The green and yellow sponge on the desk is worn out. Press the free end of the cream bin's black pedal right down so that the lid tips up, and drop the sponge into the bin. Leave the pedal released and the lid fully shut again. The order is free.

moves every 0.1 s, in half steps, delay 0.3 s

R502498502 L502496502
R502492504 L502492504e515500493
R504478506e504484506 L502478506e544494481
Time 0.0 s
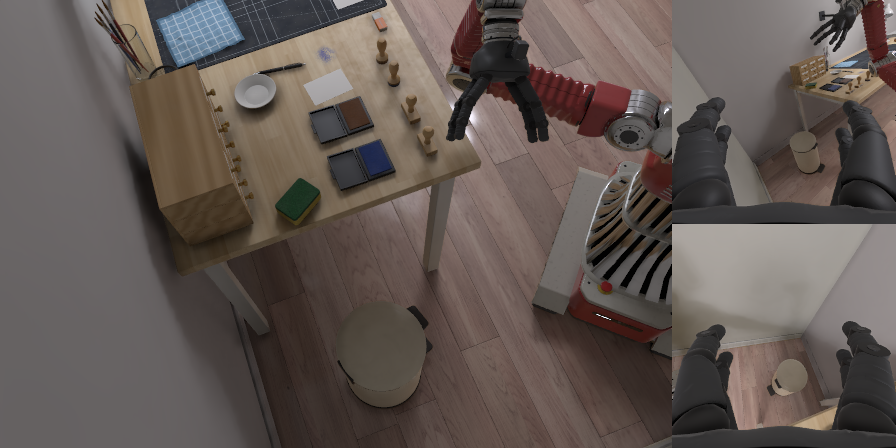C564 R548712390494550413403477493126t518426647i518574647m482574647r482426647e552760467 L656720318402507519520530593126t518574647i518426647m482426647r482574647e692794312

R506462506498500502500e505468510 L504462506498500502500e564482477
R504448506e507454515 L506448506e570468479
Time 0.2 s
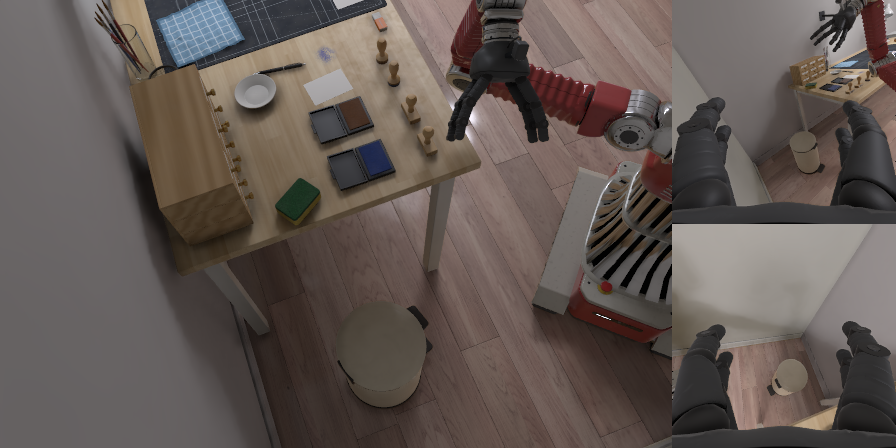C564 R548712390495550413403477493126t518426647i518574647m482574647r482426647e552760467 L656720318402507519520530593126t518574647i518426647m482426647r482574647e692794312

R502442506e511442519 L504442504e568456481
R502450502e509446517 L504448500e559456488
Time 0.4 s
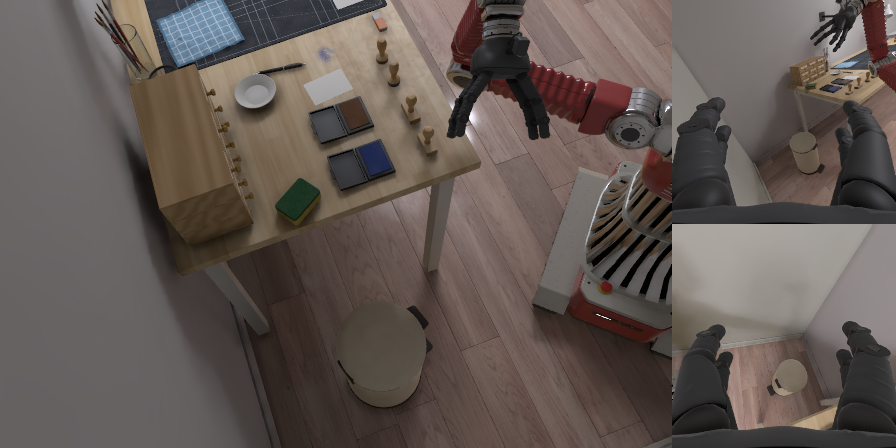C564 R549709390495549413403476493126t518426647i518574647m482574647r482426647e552758468 L656717318402507519520530593126t518574647i518426647m482426647r482574647e696793310

R508494501e498506498 L500504496502502500500
hold
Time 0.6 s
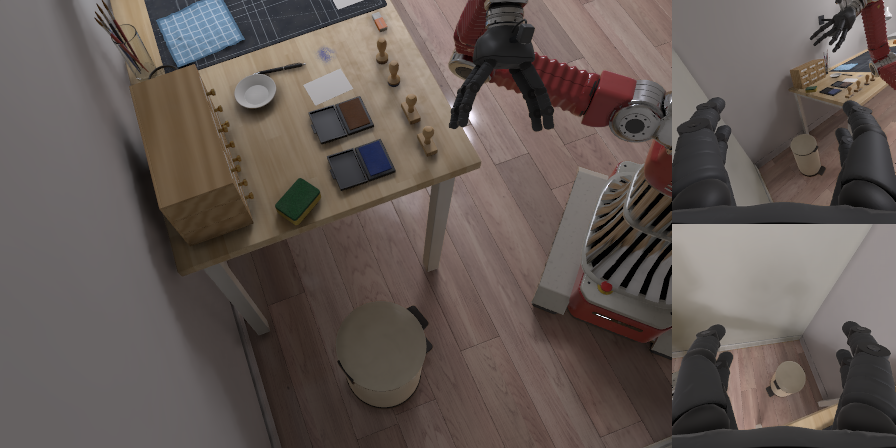C564 R548703391494549413403476493126t518426647i518574647m482574647r482426647e553753469 L656712320402507520521530593126t518574647i518426647m482426647r482574647e703790308

hold
hold
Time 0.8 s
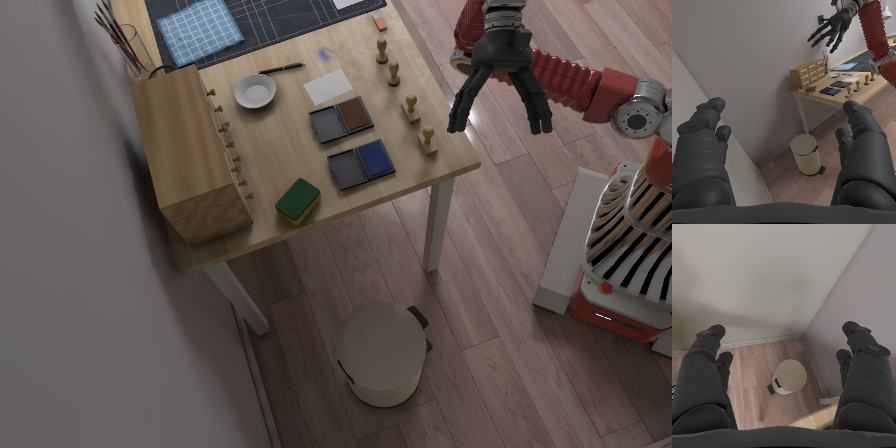C564 R548705389495551414403477492126t518426647i518574647m482574647r482426647e553751470 L657712320402507519520531593126t518574647i518426647m482426647r482574647e704789308

L500496500
L498500502502498500500
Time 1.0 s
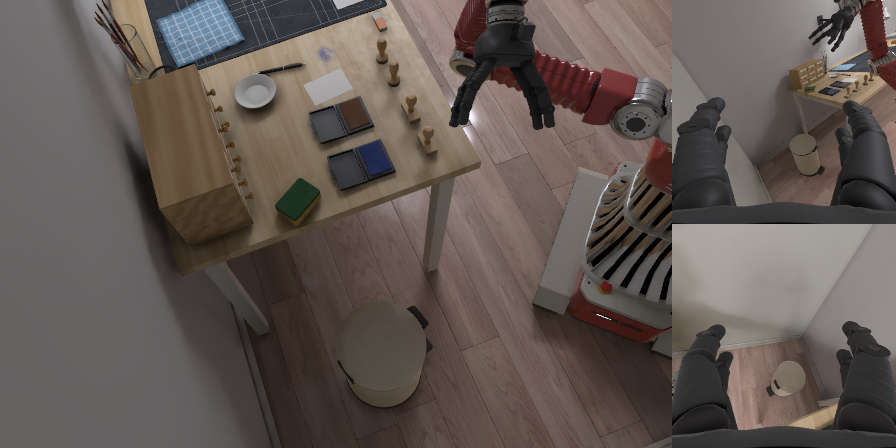C564 R549703391494549413403476493126t518426647i518574647m482574647r482426647e553751470 L656712320402507520521531593126t518574647i518426647m482426647r482574647e704789308

L488514505506494496500e518516495
L473532508510490495500e534532495
L468550504515484493500e549542494
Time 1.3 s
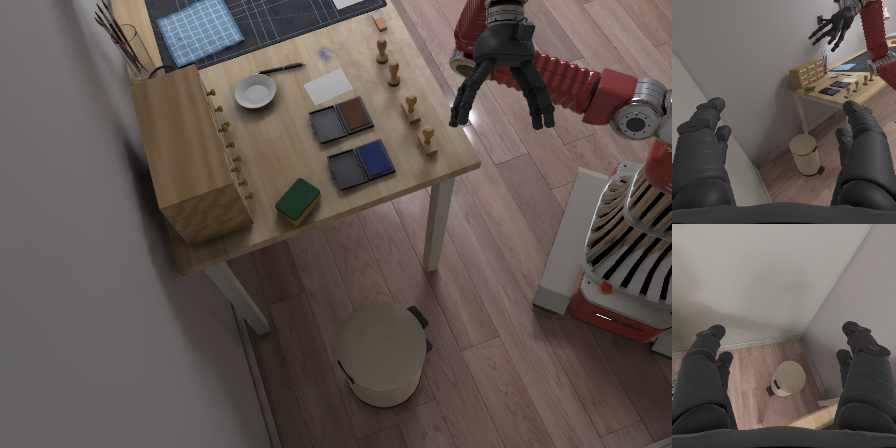C564 R549703391494549413403476493126t518426647i518574647m482574647r482426647e553751470 L656712319402507520521530593126t518574647i518426647m482426647r482574647e704789308

L506500496500500500500
hold
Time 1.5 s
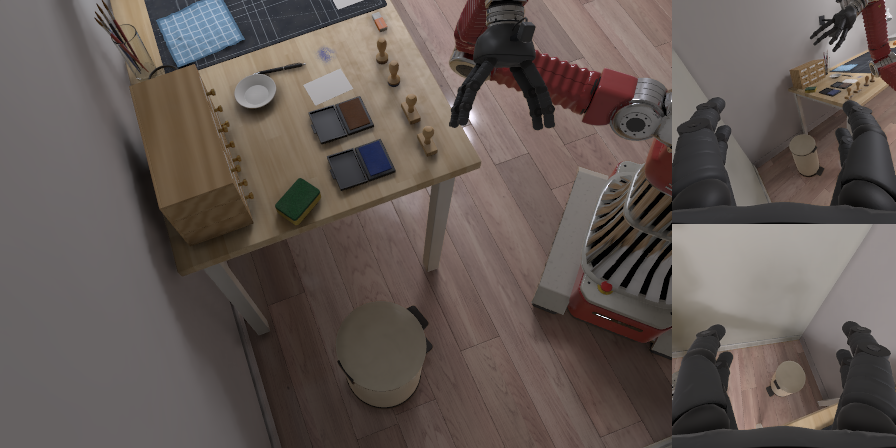C564 R549703391494549413403476493126t518426647i518574647m482574647r482426647e553751470 L654713321402507519520528594126t518574647i518426647m482426647r482574647e704790308

hold
hold
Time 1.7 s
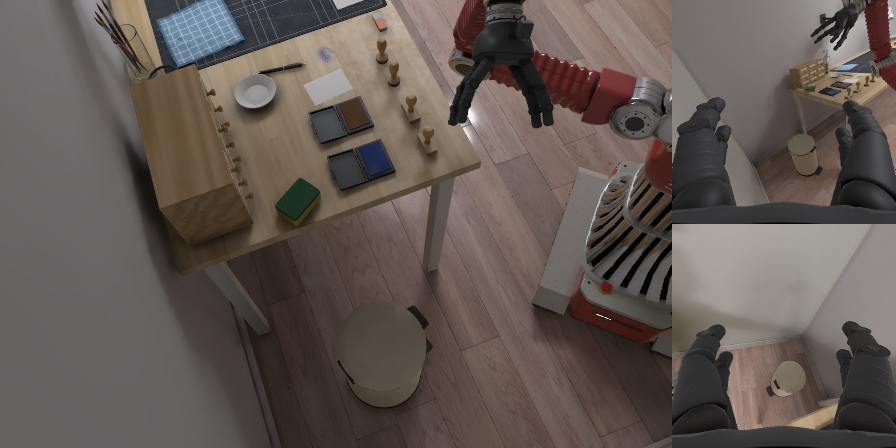C564 R549703392494549413403476493126t518426647i518574647m482574647r482426647e553751470 L654714321402508519520528594126t518574647i518426647m482426647r482574647e705791308

hold
L502500496e492500503
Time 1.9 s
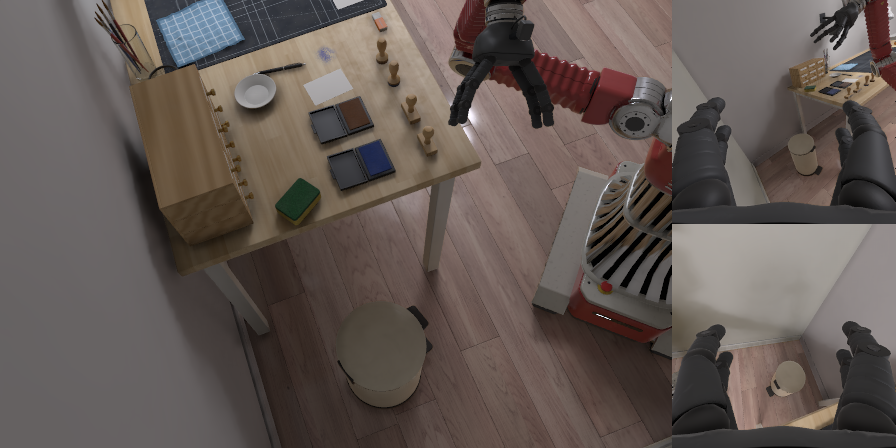C564 R549703392494549413403476493126t518426647i518574647m482574647r482426647e553751470 L654714322402508519520528594126t518574647i518426647m482426647r482574647e705791308

Le481500509
Le475498512
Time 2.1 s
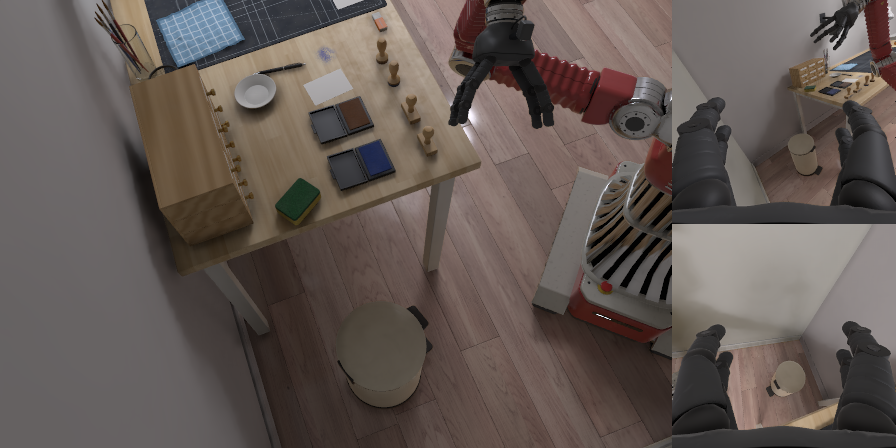C564 R549703392494549413403476493126t518426647i518574647m482574647r482426647e553751470 L654714322402508519520528594126t518574647i518426647m482426647r482574647e705791308

hold
hold
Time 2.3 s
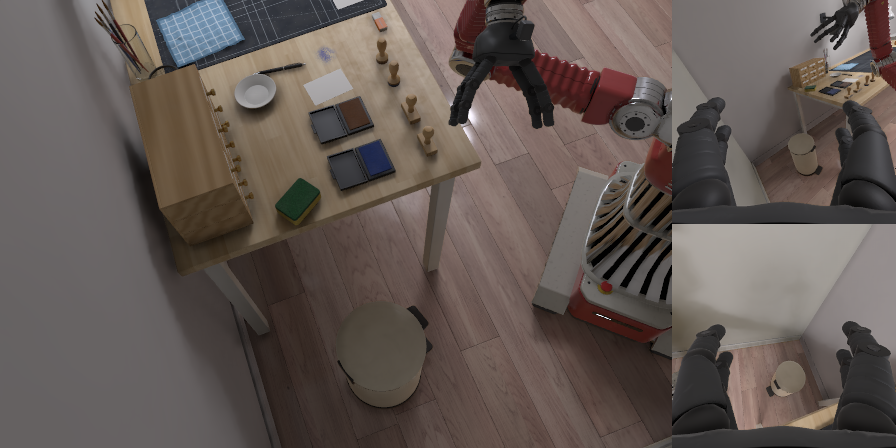C564 R549703391494549413403476493126t518426647i518574647m482574647r482426647e553751470 L654714321402508518520528594126t518574647i518426647m482426647r482574647e704791308

hold
hold
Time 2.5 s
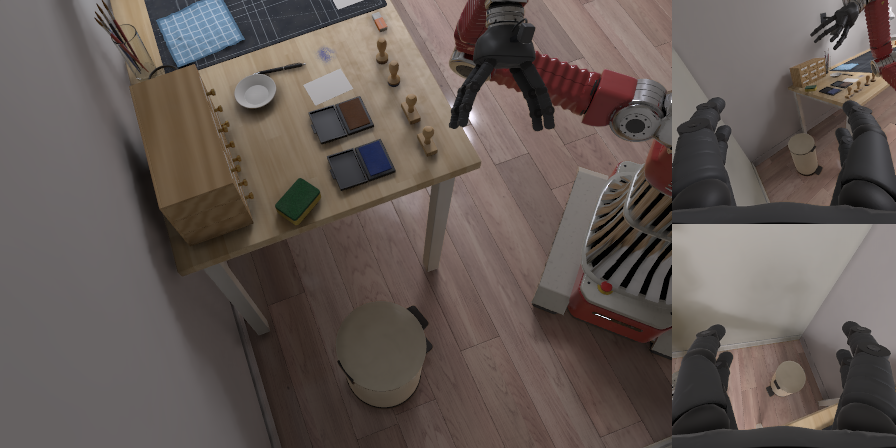C564 R549703391494549413403476493126t518426647i518574647m482574647r482426647e553751470 L654714321402508519520528594126t518574647i518426647m482426647r482574647e702791310

hold
L481520513503496508500e513544513
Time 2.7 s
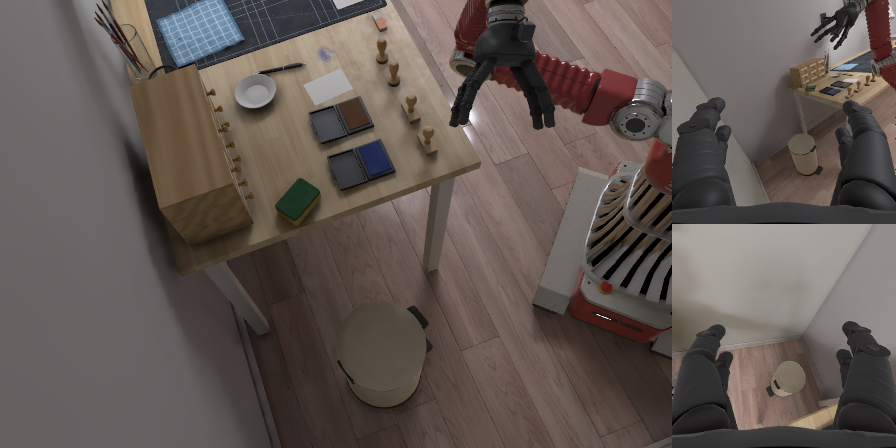C564 R549703391494549413403476493126t518426647i518574647m482574647r482426647e553751470 L654714321402508518520528594126t518574647i518426647m482426647r482574647e701790310

L458546525509492515500e509584535
L443564532511488513500
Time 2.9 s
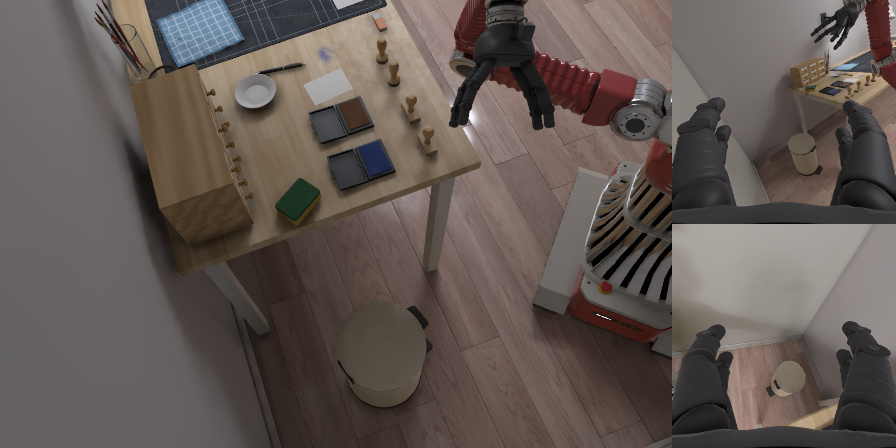C564 R549703391494549413403476493126t518426647i518574647m482574647r482426647e553751470 L654714321402508518520528594126t518574647i518426647m482426647r482574647e701790310

L439572534510486507500
L438576531508482499500
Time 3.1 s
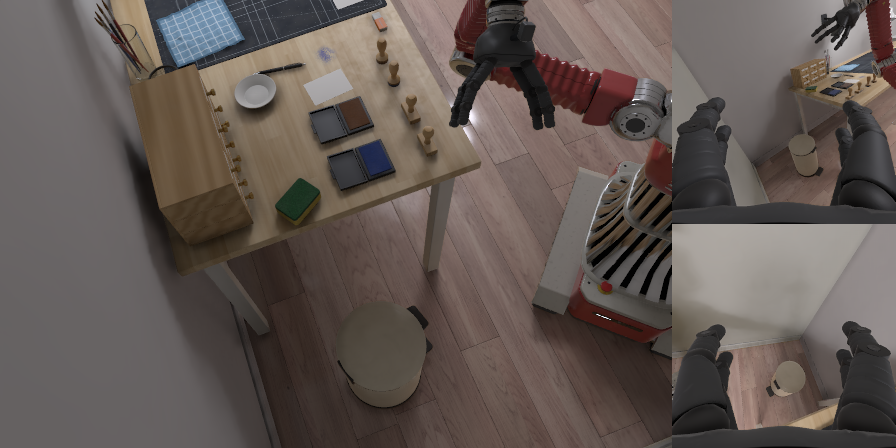C564 R549703391494549413403476493126t518426647i518574647m482574647r482426647e553751470 L652716322402506517518528594126t518574647i518426647m482426647r482574647e702794311

L438580525507478488500
L438580519508476479500
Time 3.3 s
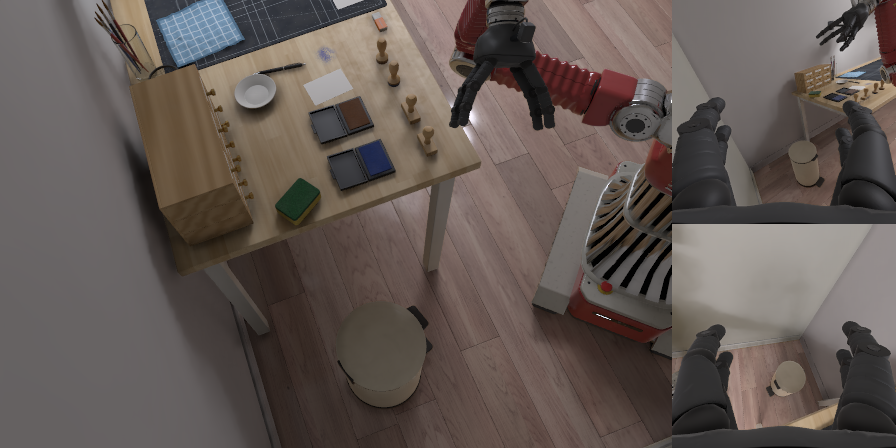C564 R549703391494549413403476493126t518426647i518574647m482574647r482426647e553751470 L646723325401500513513524596126t518574647i518426647m482426647r482574647e702804317

L443576516508478475500e505518516
L451564510508480475500e511500493
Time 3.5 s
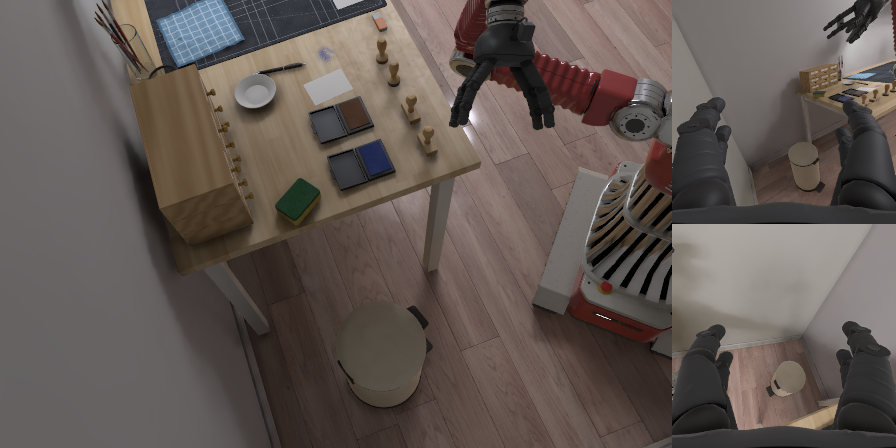C564 R549703391494549413403476493126t518426647i518574647m482574647r482426647e553751470 L639731328400499506506521598126t518574647i518426647m482426647r482574647e701813324

L462552505506482474500e503490490
L472538504503486480500e492490497
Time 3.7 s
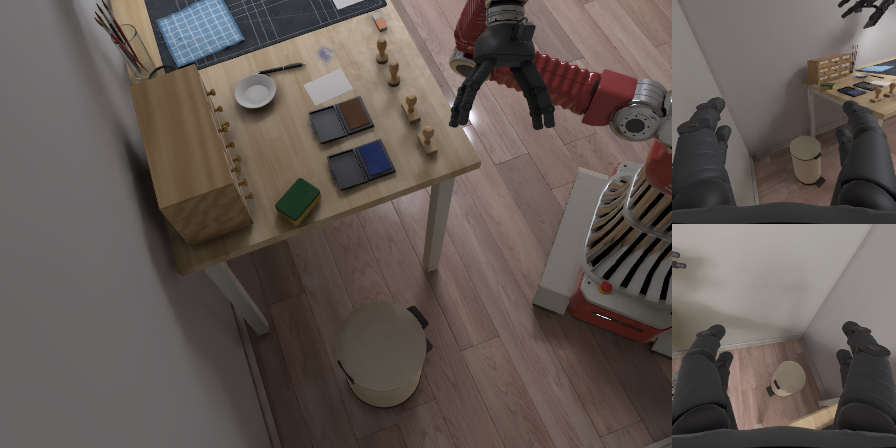C564 R549703391494549413403476493126t518426647i518574647m482574647r482426647e553751470 L632741330400507498499518598126t518574647i518426647m482426647r482574647e701818328

L479524506503490486500
L492512501503494492500
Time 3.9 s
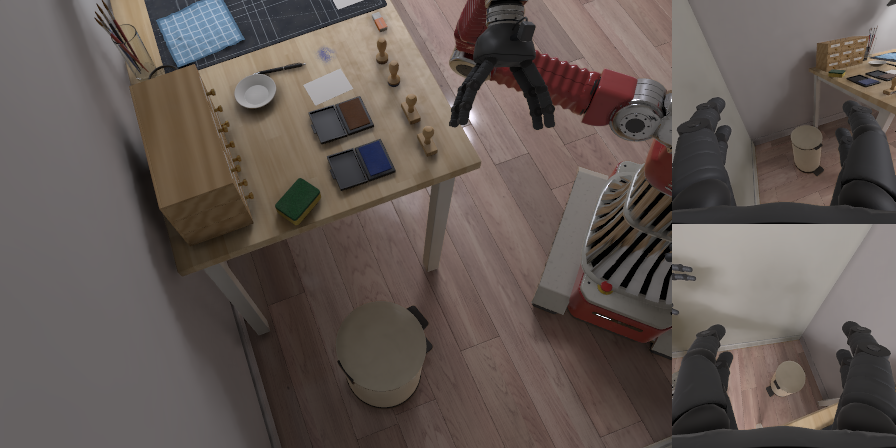C564 R549703391494549413403476493126t518426647i518574647m482574647r482426647e553751470 L628747331401514492494516599126t518574647i518426647m482426647r482574647e702818328

hold
hold
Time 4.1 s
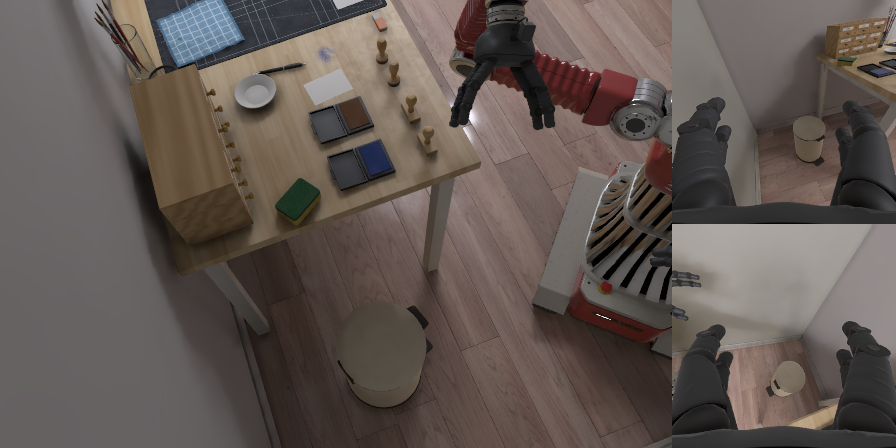C564 R549703391494549413403476493126t518426647i518574647m482574647r482426647e553751470 L623754331404524485488515598126t518574647i518426647m482426647r482574647e701817328

L500496502
L500494502
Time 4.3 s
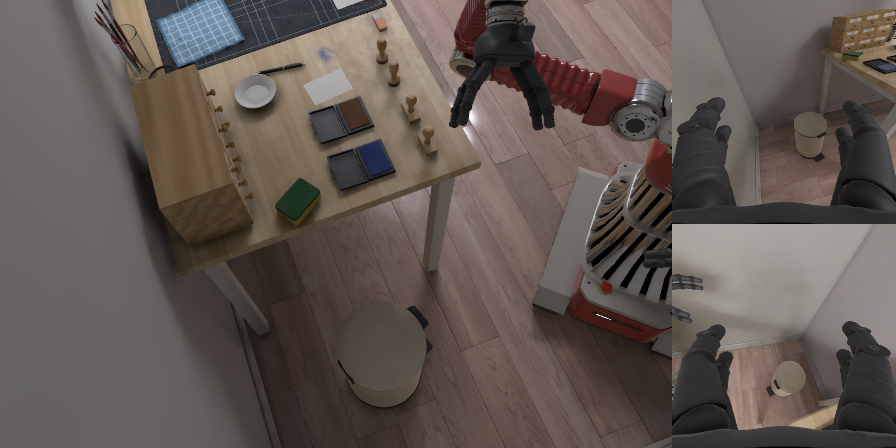C564 R549703391494549413403476493126t518426647i518574647m482574647r482426647e553751470 L622755331405527483486514598126t518574647i518426647m482426647r482574647e700817328

R502486504e502490504 L502484504e495492512
R504468506e505474510 L502468504e492480523
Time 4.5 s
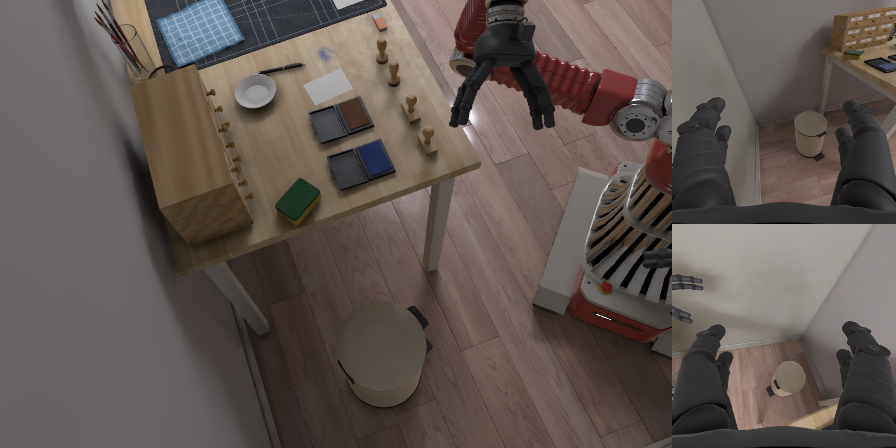C564 R549703391494549413403476493126t518426647i518574647m482574647r482426647e553751470 L622756331405528483486514598126t518574647i518426647m482426647r482574647e700817328

R505452508498500502500e507456515 L504452506e492466527
R504446506e511446519 L504444504498500500500e490456525
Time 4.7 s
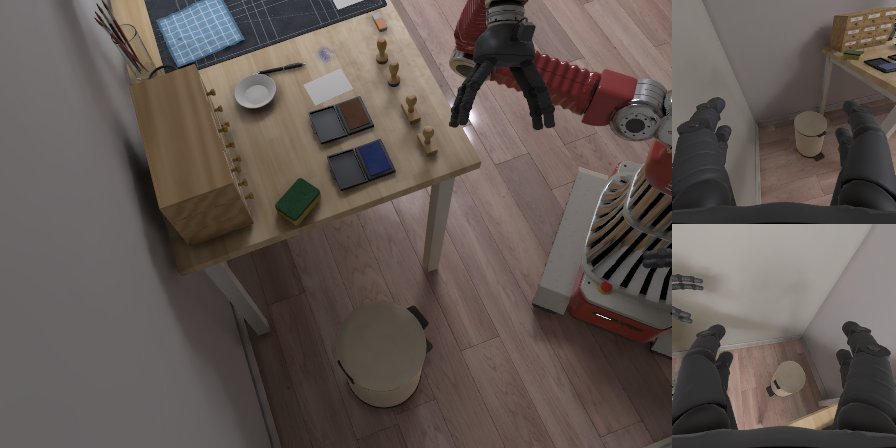C564 R549703391494549413403476493126t518426647i518574647m482574647r482426647e553751470 L622755331406528483486514598126t518574647i518426647m482426647r482574647e700816328

R502448502e510444521 L500448500e494456524
R500452500e511448519 L500452500500500500500e498460522
